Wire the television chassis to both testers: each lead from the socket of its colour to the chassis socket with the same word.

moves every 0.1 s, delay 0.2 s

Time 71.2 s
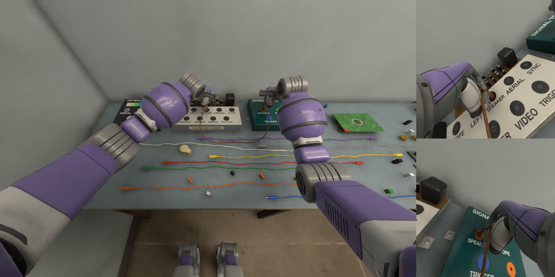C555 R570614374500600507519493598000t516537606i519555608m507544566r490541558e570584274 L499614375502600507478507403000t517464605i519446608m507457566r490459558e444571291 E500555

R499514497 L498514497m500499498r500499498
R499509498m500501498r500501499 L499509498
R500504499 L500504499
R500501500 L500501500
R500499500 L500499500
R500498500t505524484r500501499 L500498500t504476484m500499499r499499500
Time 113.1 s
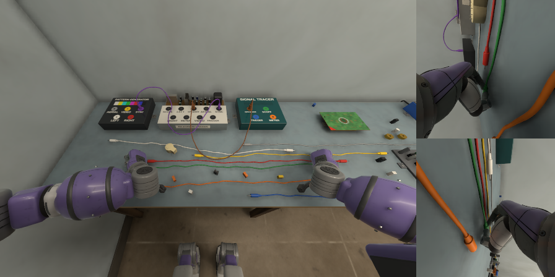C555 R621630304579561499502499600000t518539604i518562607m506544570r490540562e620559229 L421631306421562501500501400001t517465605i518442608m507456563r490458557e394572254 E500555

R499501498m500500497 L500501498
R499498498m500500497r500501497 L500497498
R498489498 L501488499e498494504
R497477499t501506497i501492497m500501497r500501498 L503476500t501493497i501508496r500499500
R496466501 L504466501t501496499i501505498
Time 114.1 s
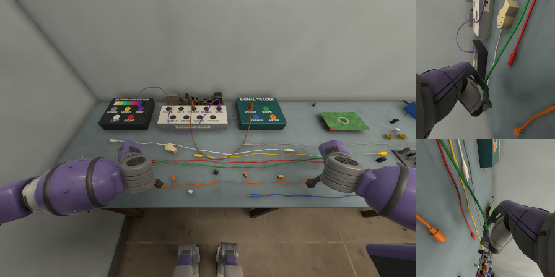C555 R619610304579562499502500600000t518538605i518561607m506545563r490542556e625545229 L423610306421562500499500400001t518465606i519443608m507455563r490457556e391566256 E500555

R500486500 L499486500i500504497e507524479
R500494500 L498495500t500495498i500505497
Lt500496499i500504498
Lt500497499
hold
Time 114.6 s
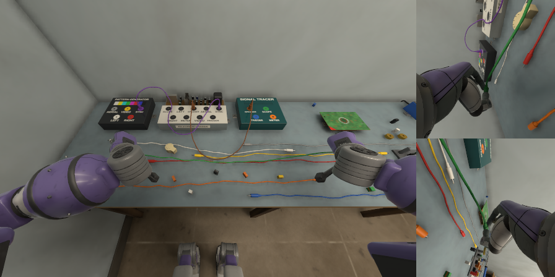C555 R619604304579561499502500600000t518538605i518561607m506545563r490542556e626540229 L423604306421562500500500400001t518465606i518443608m507455563r490457556e393572250 E500555

Lm500500501
hold
hold
R496511500
R492523499
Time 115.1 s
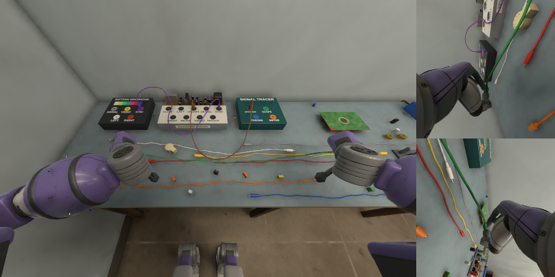C555 R619604304579561498502500600000t518538605i518561607m506545563r490542556e625540229 L423604306421562500500500400001t518465606i518443608m507455564r490457556e393572250 E500555

R489534499
R487540499
R489541499500499500500
R492538499
R496530499
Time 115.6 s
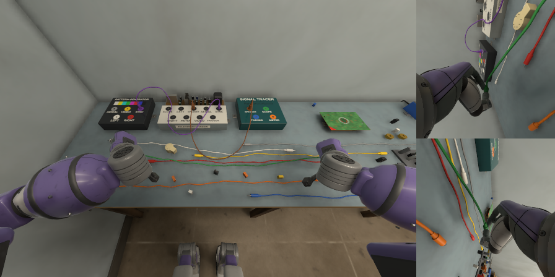C555 R614618304579561498502500600000t518538605i518561607m506545563r490542556e621557229 L423604306421562500500500400001t518465606i518443608m507455564r490457556e393572250 E500555

R499523499
R500512500
hold
hold
R500500500
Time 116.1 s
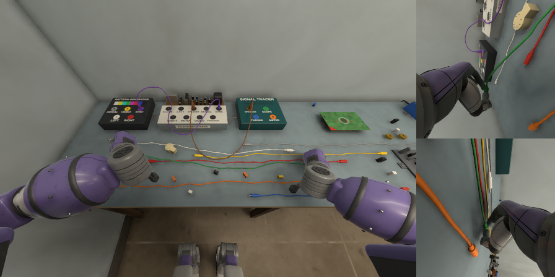C555 R613630303579561499501500600000t518538605i518561607m506545563r490542556e618564229 L423604306421562500500500400001t518465606i518443608m507455564r490457556e393572250 E500555

Rr500501500
Rt501504498i501495497m500500502r500500502
Rt500498500i500499499m500499506r500499505
Rt500493502i500502500m500497509r500496508
Rt500492503i500503501m500499508r500498507
Rt500493501m500500506r500499505
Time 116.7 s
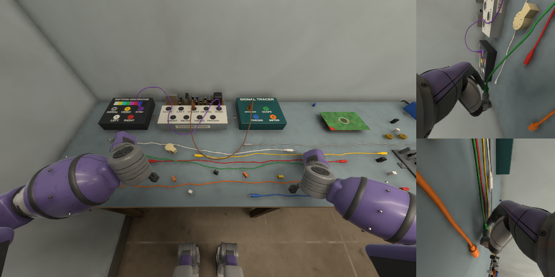C555 R613630303579561499501500600000t518537605i518560607m506544566r490542559e618564229 L423604306421562500500500400001t518465606i518443608m507455564r490457556e393572250 E500555

Rt500498500
R500501500
Rr500500501
R500497500
R500494500i499500500e503493503
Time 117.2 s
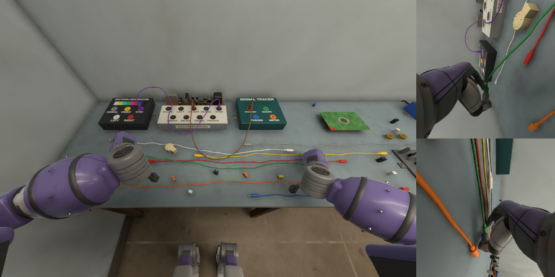C555 R613630303579561499501500600008t518531607i518563608m507543574r490540566e618564229 L423604306421562500500500400001t518465606i518443608m507455564r490457556e393572250 E500555

R500494500
hold
hold
hold
R500493500
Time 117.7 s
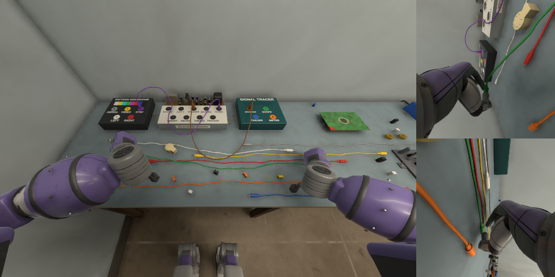C555 R613628303579561499501500600008t518531607i518563608m507543574r490540566e618562229 L423604306421562500500500400001t518465606i518443608m507455564r490457556e393572250 E500555

R499487500
R499489500
R500496500
hold
hold
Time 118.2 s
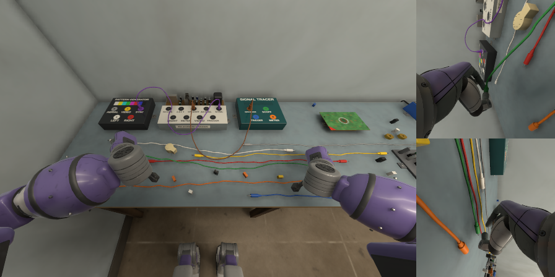C555 R612625303579562499501500600008t518531607i518563608m507543574r490540566e619560229 L423604306421562500500500400001t518465606i518443608m507455564r490457556e393572250 E500555

R501504501500503503500
R501509501500507506500
R502511501501508508500
R502510501501507507500
R501507500500505504500
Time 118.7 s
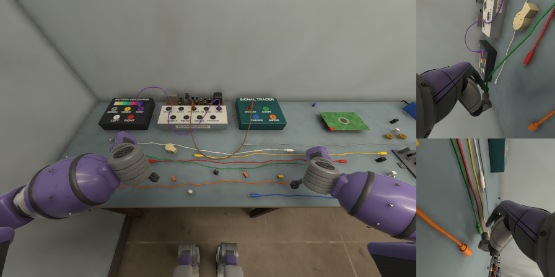C555 R613628304574567494508500600008t518531607i518563608m507543574r490540566e619562230 L423604306421562500500500400001t518465606i518443608m507455564r490457556e393572250 E500555

R500504500
R499502497
R499501494
hold
R500501498
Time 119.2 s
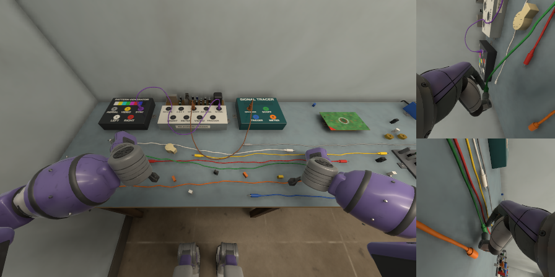C555 R613630302572569491513500599008t518531607i518563608m507543574r490540566e618563230 L423604306421562500500500400001t518465606i518443608m507455564r490457556e393572250 E500555

R500504500
R500506500
R500505499
R500503499
hold
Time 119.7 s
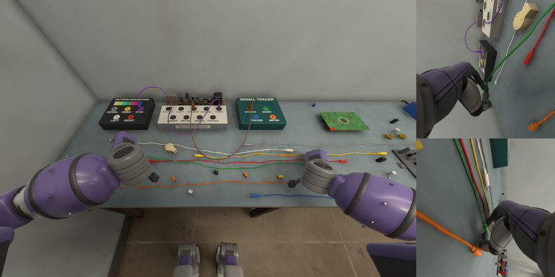C555 R613631302572569491513500599008t517531606i518563608m507543574r490540566e618563229 L423604306421562500500500400001t518465606i518443608m507455564r490457556e393572250 E500555

Ri500499500
Rt500502500i500497500
Rt501505500i501495500
hold
Ri501495500
Ri501495500
Ri501495500
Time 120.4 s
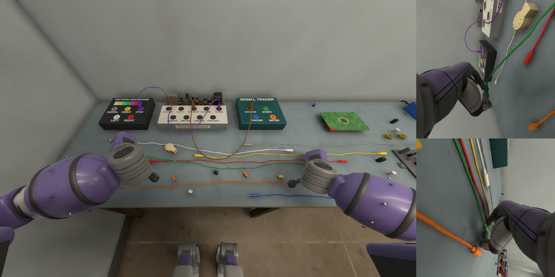C555 R613631302572569491513500599003t518535606i518561608m507543574r490540566e618563229 L423604306421562500500500400001t518465606i518443608m507455564r490457556e393572250 E500555

Rt500498500i500499499
Rt500501499i501496498m500500499r500500499
Rt500505497i501492496m500500497r500500497
Rt501508496i502490495
Rm500500497r500500497
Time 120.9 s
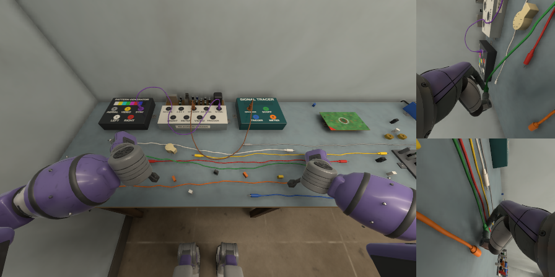C555 R613631302572569491513500599002t518535606i518560607m507543574r490540566e618563229 L423604306421562500500500400001t518465606i518443608m507455564r490457556e393572250 E500555

Rm500500497r500500497
Rm500500497
Rm500500497r500500497
R500502499m500500497r500500497
R500499499
R500493499m500500497r500501497
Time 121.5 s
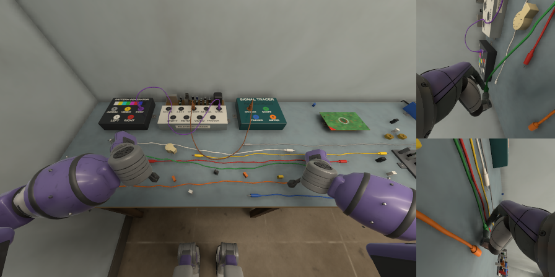C555 R613631302572569491513500599000t518536605i518559607m507543568r490540560e618563229 L423604306421562500500500400001t518465606i518443608m507455564r490457556e393572250 E500555

R500482499
R500471500t500505498i501493498m500501497
R500461500t500502499i500496499r500501499
R500456500m500501499r500502499
R500456500t500503498i501496497
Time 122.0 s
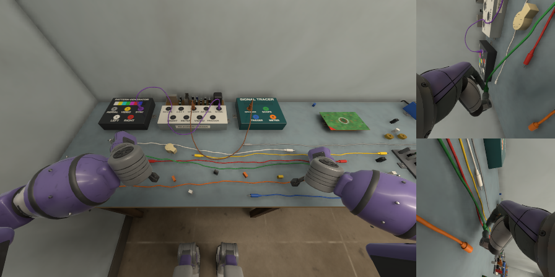C555 R613620302572569491513500599001t518535606i518558608m507544563r490541557e621556229 L423604306421562500500500400001t518465606i518443608m507455564r490457556e393572250 E500555

R500460500i501496498
R500476500
R500491500
hold
Rr500500501
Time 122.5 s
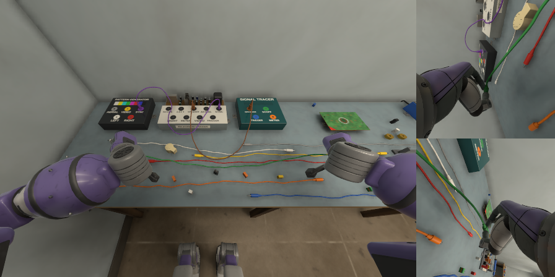C555 R613605302572569491513500599002t518535606i519558608m507545563r490543556e624546230 L423604306421562500500500400001t518465606i518443608m507455564r490457556e393572250 E500555

hold
R500500501
R499495510499504504500 L501495508498498496500
R498489521498508509500 L503489519496496490500
R496483534497512515500e490523522 L504482533495495483500
R494481543497513519500e485528532 L505480541494494479500
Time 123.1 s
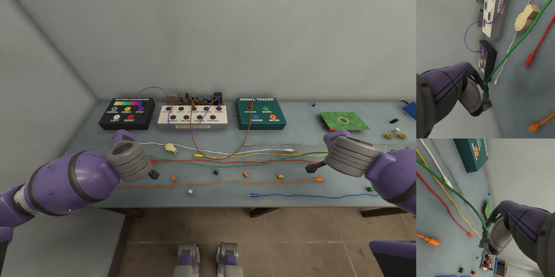C555 R612603306567573486518502598002t518535606i519558608m507545563r490543557e623549232 L424602310425566496502497400001t518465606i518443608m507455564r490457556e394572253 E500555

R492480549498513521500e480528540 L506479546495493475500t499496498i501504498
R490483550500510522500 L507484548497493474500
R489488550504505522500 L508489548501494474500t499495497i501505497
R489496549508500522500 L509496548505494475500t500494497i501506496m500500499
R489505547512496520500t501505498i501495497 L510505545510494476500t501493497i502507496
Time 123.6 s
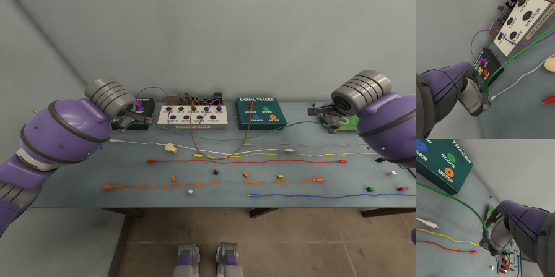C555 R607595329532591475533514593002t518535606i519558608m507545563r490543557e614561251 L428595332460590484510487401001t517465606i519443608m507455564r490457556e400571265 E500555

R489513543515493519500t501506498i501494497r500500499 L510515541512494478500t501492496i502508495
R489525534514493517500t501507497 L509527533512494480500i502509495
R491537526513494516500t501508496i501493496 L508538526510495482500
R494546515509496514500i501492495 L507547514507498486500t501491496
R496549506506498511500t501509496 L505550505505499489500
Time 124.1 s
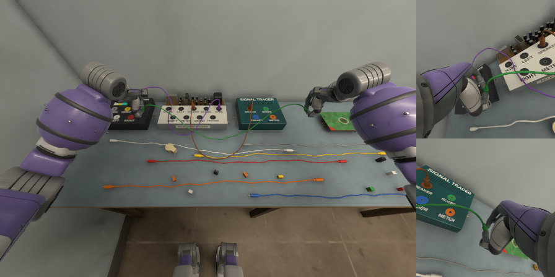C555 R600606351499600499520502598001t518535606i518558608m507545563r490543556e607568255 L435606353501600498518498402001t517465606i520443608m507455563r490457556e407578265 E500555

R495545500503500507500i502491495 L505545500503500492500
R492539498502500504500 L508539499502500495500
R490525499500500500500i502492496m500501499 L511526499501500500500t501492496
R488511500499500496500t501505497i501494497 L512512499499500505500t501495498i500506497
R489504500499500493500t500504498i500496498 L511504500499500507500t501497499i500505498
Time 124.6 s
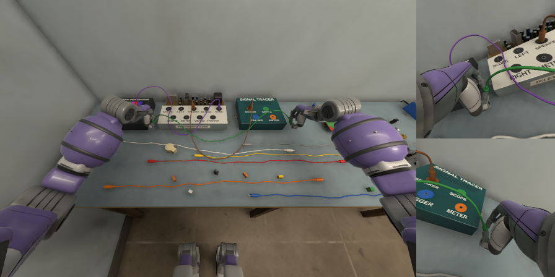C555 R595624352490600502519500598001t518535606i519558608m507545563r490543556e603576252 L440624353510600502518500402001t517465606i520443608m507455563r490457556e411585259 E500555

R491503500499500493500i500495497m500500501 L508503500499500507500
R494502500t501505498i501494497 L506502500t501495498i500505497
R496501500500500498500t501506498i501493497 Lt502494497i501506496
Rt502507497i501492496 L504501499t503493497i501507496
Rt502508497m500500499 Lt503492497i501508496
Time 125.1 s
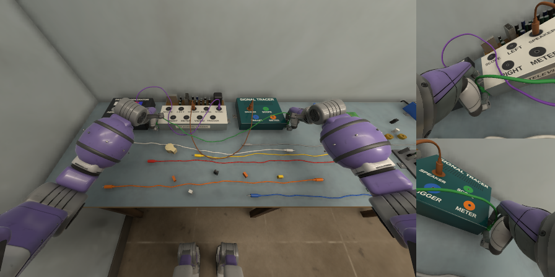C555 R593625352498600501520500598001t516536606i518558608m507545563r490543556e601578253 L442625354502600501518500402001t516465606i519443608m507455563r490457556e414586261 E500555

Rt503509496i502490495 Lt503491496i501510495
L503501499501500495500
L503501500502500488500
L503501500501501494500
L504501500498501507500e501498507
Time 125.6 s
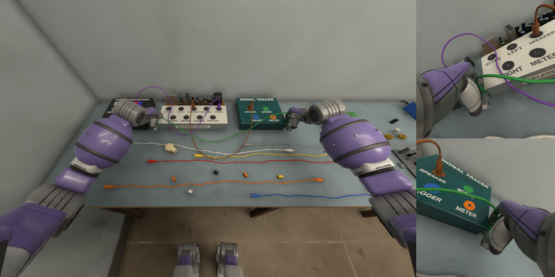C555 R593625352498600501520499598001t517536606i518558608m507545562r490543556e601578253 L442625354509600502519500402001t516464606i518443608m507455563r490457556e413586259 E500555

L504500500497501516500
L504500500497500517500
L504500499499500506500
L503500499501500494500
L502500499501501491500
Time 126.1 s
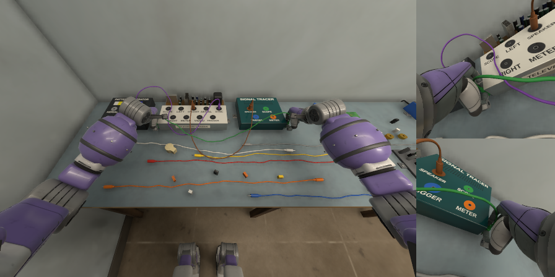C555 R593625352498600501520500598001t517536606i518558608m507545562r490543556e601578253 L442625353493600499519500402000t516464606i518443608m507455563r490457556e415585263 E500555

hold
hold
R506495494 L495495494
R513488488 L488488488
R512471486500500500500t502507496i502492495 L488471486501500500500t503492496i502508495
